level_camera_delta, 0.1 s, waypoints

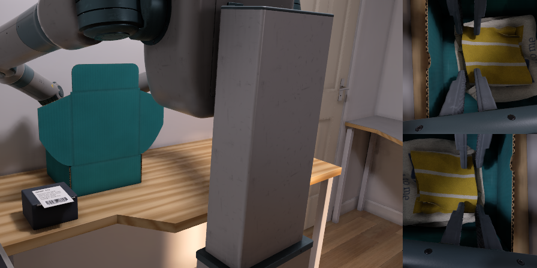R -328 496 1359, -23 94 -26, -52 10 85, 21. L -404 495 1300, 31 94 16, 69 -11 -72, 17. Base. Camera 547, 2 27 96, 100 -6 0

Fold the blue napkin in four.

R497490505500500500503 L496489504500500500507 B500500500
